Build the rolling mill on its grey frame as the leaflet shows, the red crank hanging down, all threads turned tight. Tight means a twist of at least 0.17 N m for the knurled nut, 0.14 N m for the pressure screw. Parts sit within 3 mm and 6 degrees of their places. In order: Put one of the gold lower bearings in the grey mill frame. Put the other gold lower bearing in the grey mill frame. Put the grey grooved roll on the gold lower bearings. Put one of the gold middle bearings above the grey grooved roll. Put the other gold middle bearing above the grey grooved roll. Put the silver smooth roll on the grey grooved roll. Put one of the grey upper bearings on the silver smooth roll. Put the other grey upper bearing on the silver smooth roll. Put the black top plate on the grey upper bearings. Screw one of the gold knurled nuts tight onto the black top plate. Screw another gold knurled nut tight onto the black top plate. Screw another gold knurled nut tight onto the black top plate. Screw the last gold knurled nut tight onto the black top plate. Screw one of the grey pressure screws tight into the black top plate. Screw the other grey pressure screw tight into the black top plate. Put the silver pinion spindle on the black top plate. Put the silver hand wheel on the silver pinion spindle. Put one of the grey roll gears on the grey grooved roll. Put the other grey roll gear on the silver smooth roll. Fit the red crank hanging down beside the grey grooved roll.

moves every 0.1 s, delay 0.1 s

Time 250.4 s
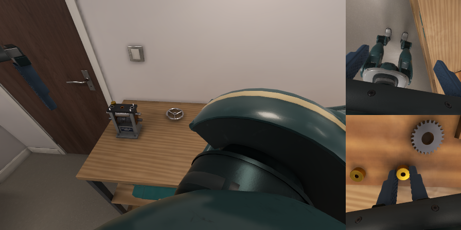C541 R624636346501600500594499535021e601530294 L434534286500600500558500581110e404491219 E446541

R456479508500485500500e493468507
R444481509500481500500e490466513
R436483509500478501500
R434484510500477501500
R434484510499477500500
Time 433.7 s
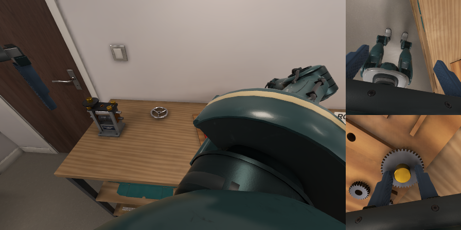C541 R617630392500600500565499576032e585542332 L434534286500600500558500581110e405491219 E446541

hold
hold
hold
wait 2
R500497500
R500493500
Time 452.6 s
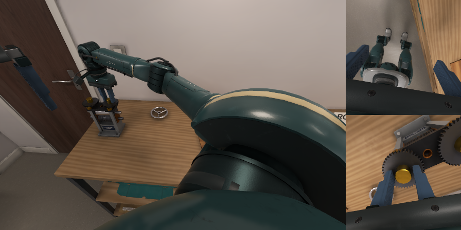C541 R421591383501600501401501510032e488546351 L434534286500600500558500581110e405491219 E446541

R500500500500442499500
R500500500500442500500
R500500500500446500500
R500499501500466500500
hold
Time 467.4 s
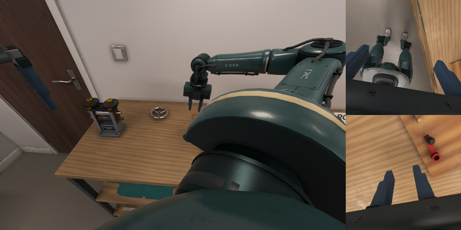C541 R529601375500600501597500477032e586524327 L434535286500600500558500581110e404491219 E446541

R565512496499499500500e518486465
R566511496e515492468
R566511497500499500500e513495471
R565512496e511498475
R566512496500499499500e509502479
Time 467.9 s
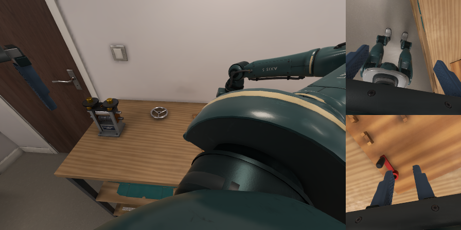C541 R565607373499600500598501478032e594519311 L434534286500600500558500581110e404491219 E446541

R566512496e508505482
R565511496500499500500e507509486
R565511495e506512490
R565511495500499499500e505515494
R559511496500498499500e504517498
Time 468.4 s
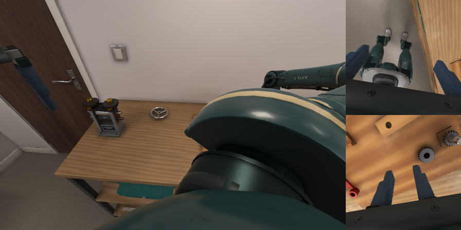C541 R601613371499600500598501479032e598525304 L434534286500600500558500581110e404491219 E446541

R551510497e503519501
R537507498
R523504499
R511501499
hold
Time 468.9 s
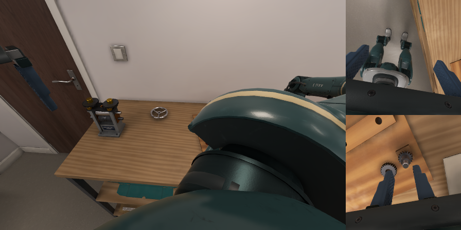C541 R622617369500600500598500481032e599532304 L434534286500600500558500581110e404491219 E446541

R500500500
hold
hold
R500502501
R500504501
R500509501
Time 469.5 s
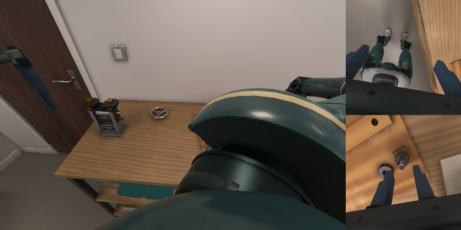C541 R622618369500600500598500481032e599532305 L434534286500600500558500581110e404491219 E446541

R499513501
R499516501
R500518501
R500517500
R500514500
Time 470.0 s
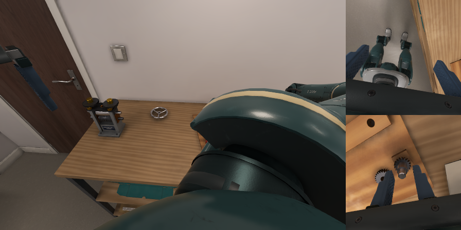C541 R622627370500600500598500481032e598537307 L434534286500600500558500581110e404491219 E446541

R500509500
R500506500
hold
hold
R500500500500500500468
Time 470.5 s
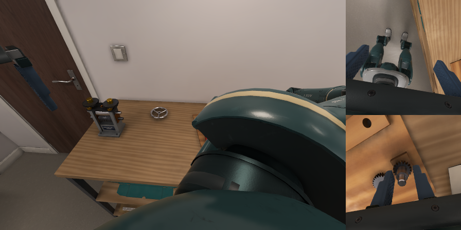C541 R622630370500600500598500481032e598538308 L434534286500600500558500581110e404491219 E446541

hold
hold
hold
hold
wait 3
R500497500
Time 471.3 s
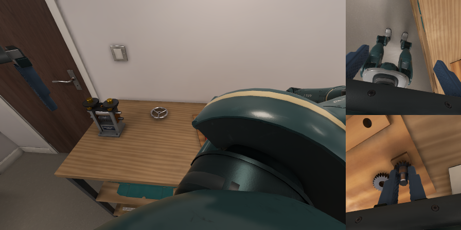C541 R622630370500600500598500481017e598539308 L434534286500600500558500581110e404491219 E446541

R500493500
R500488500
R498485500
R489481501
R478480501500499500500e501483493
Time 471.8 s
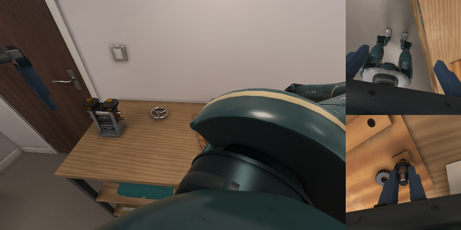C541 R620623370500600500598500481017e598533306 L434534286500600500558500581110e404491219 E446541

R463481502e500481493
R451482503500499500500e498479497
R442482504e496479501
R438482504500499500500e495482504
R437483504e494485508
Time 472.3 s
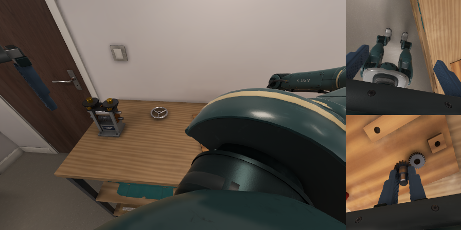C541 R593613372501600500599499483017e597522305 L434534286500600500558500581110e405491219 E446541

R437483504500499501500e493490513
R437483504499499501500e493493515
R436483504e492498519
R437483504500499500500
R437483504500498501500
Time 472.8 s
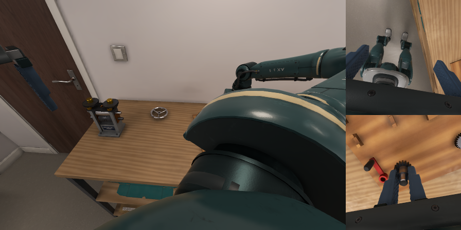C541 R559604374501600500599499485017e593519314 L434534286500600500558500581110e404491219 E446541

R437483504
R437484505500499500500e485513532
R436484505500499500500e482519535
R436483504
R437483503500499500500
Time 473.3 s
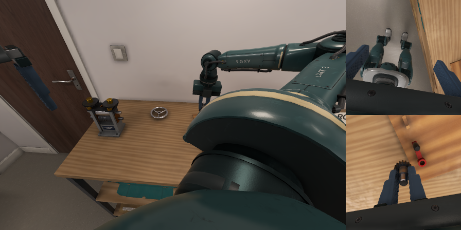C541 R524594376501600500599499487017e583526332 L434534286500600500558500581110e405491219 E446541

R437483503
R437483504500499501500
R437483505500499501500
R437483504500499500500
R436483503500498500500e438524528
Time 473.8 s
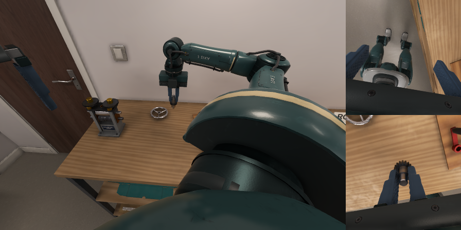C541 R490585378501600500599499489017e558544352 L434534286500600500558500581110e404491219 E446541

R436483503e436517521
R436483504e436507515
R436485503500499500500e437492510
R438483503500498500500e441478505
R443484503e444478500
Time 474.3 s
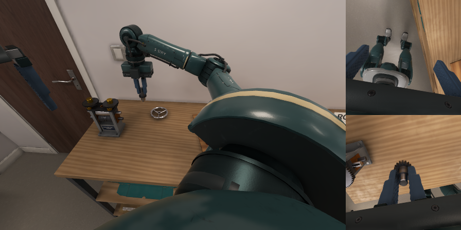C541 R455576380502600500600498491017e523543360 L434534286500600500558500581110e405491219 E446541

R450487503501499501500e453480496 Le500500500
R464491503e467485494
R478494502
R490498501
R497499501
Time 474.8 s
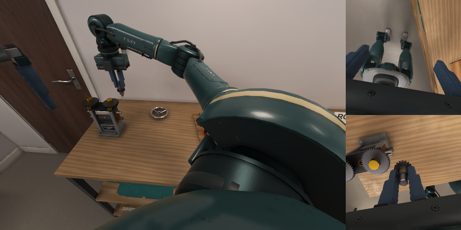C541 R438571381501600501600499492017e506536358 L434534286500600500558500581110e405491219 E446541

hold
R500500500
B501501500
B508505500
B520512499
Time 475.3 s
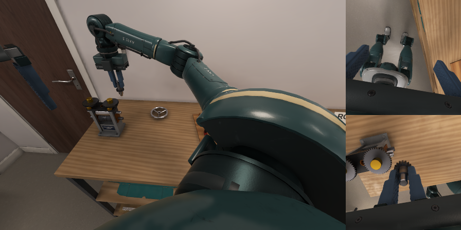C541 R438571382501600501600499492017e505536358 L434534286500600500558500581110e404491219 E446541

B534520499
B542525499
B543526499
B538523499
B528517499
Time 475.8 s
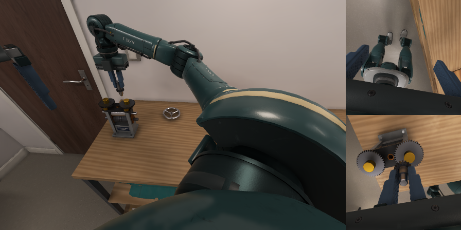C541 R438571382501600501600499492017e507536358 L434534286501600500558500581110e405491219 E446541

B514508500
hold
hold
hold
hold
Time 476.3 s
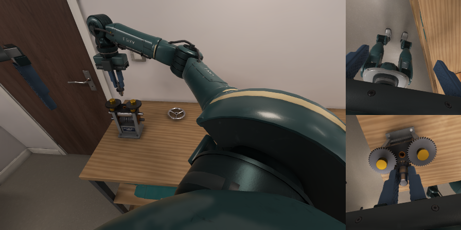C541 R438571382501600501600499492017e505536358 L434534286500600500558500581110e404491219 E446541

hold
hold
hold
R500501499
R498504499
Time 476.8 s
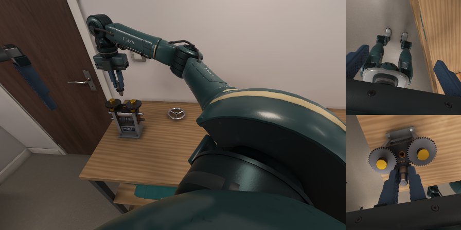C541 R438571381501600501600499492017e506536358 L434534286500600500558500581110e405491219 E446541

R498508498
R499512498500499500500
R499517499
R499521500
R500521500
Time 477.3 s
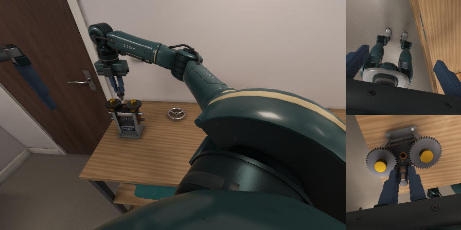C541 R437579381501600501600499493017e507540358 L434534286500600500558500581110e405491219 E446541

R500518500
R500513499
R500508499
R500504500
hold
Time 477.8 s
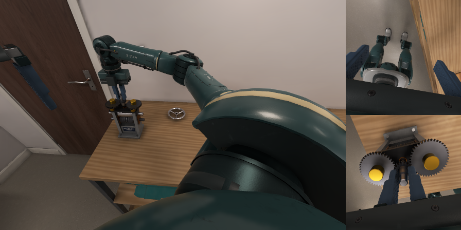C541 R437586381501600501600499493017e508543358 L434534286500600500558500581110e405491219 E446541

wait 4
R500498499
hold
hold
hold
R500500501
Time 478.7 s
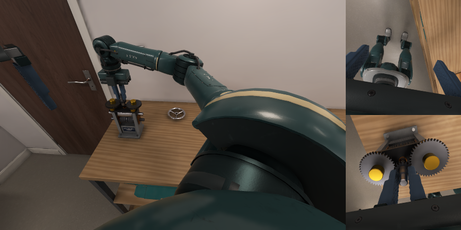C541 R437586380501600501600499493017e508543358 L434534286500600500558500581110e405491219 E446541

R500501501
R500502500
R500504500
R500505500
R500505500
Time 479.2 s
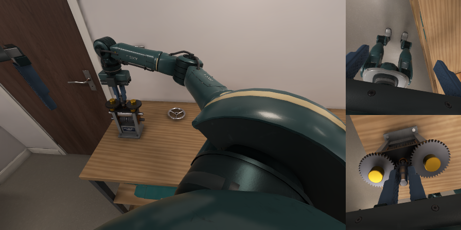C541 R437588381501600501600499493017e508543358 L434534286500600500558500581110e405491219 E446541

R500505500
R500505500
R500505499
R500505499
R500505499
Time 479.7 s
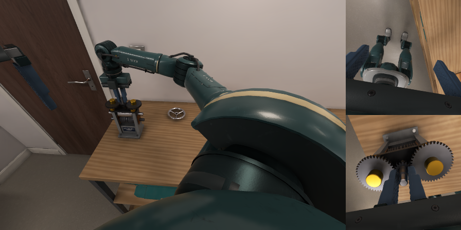C541 R437590381501600501600499493017e508545358 L434534286500600500558500581110e405491219 E446541

R500505499
R500500500500500500500
hold
hold
hold
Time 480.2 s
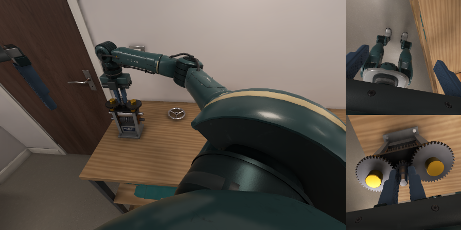C541 R437590381501600501600499493017e508545358 L434534286500600500558500581110e405491219 E446541

hold
hold
R500500500500500500510
hold
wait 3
R500495499
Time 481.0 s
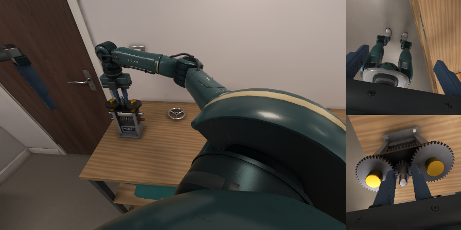C541 R437591381501600501600499493027e508545358 L434534286500600500558500581110e405491219 E446541

R500490499
R500484500
R500480500
R500480500
R500484500
